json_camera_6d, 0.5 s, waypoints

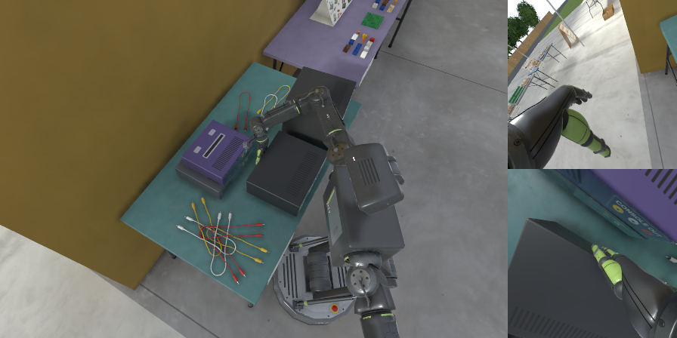R 94 -32 1500, 68 70 21, -43 15 89, 30, tips 56 104 75, 27 144 97, 5 154 101, -17 147 94, -39 127 80. L -11 619 738, 1 51 86, 100 -1 0, 96, tips 15 12 123, 21 -106 124, 4 -106 125, -13 -107 122, -28 -104 102. Base. Camera 1391, 0 -51 -86
{"right": {"position": [0.094, -0.032, 1.500], "rotation": [-0.599, 0.694, -0.400, -0.426, 0.147, 0.893], "gripper": 0.030, "thumb": [0.056, 0.104, 0.075], "index": [0.027, 0.144, 0.097], "middle": [0.005, 0.154, 0.101], "ring": [-0.017, 0.147, 0.094], "little": [-0.039, 0.127, 0.080]}, "left": {"position": [-0.011, 0.619, 0.738], "rotation": [-0.005, -0.859, 0.511, 1.000, -0.008, -0.004], "gripper": 0.096, "thumb": [0.015, 0.012, 0.123], "index": [0.021, -0.106, 0.124], "middle": [0.004, -0.106, 0.125], "ring": [-0.013, -0.107, 0.122], "little": [-0.028, -0.104, 0.102]}, "base": [0.000, 0.000, 0.000]}

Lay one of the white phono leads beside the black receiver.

{"right": {"position": [0.127, -0.018, 1.490], "rotation": [-0.599, 0.692, -0.403, -0.414, 0.163, 0.896], "gripper": 0.036, "thumb": [0.059, 0.097, 0.082], "index": [0.027, 0.144, 0.096], "middle": [0.004, 0.152, 0.103], "ring": [-0.018, 0.141, 0.101], "little": [-0.041, 0.114, 0.094]}, "left": {"position": [-0.008, 0.620, 0.737], "rotation": [-0.004, -0.860, 0.511, 1.000, -0.007, -0.002], "gripper": 0.096, "thumb": [0.015, 0.012, 0.123], "index": [0.021, -0.106, 0.124], "middle": [0.004, -0.106, 0.125], "ring": [-0.013, -0.107, 0.122], "little": [-0.028, -0.104, 0.102]}, "base": [0.000, 0.000, 0.000]}
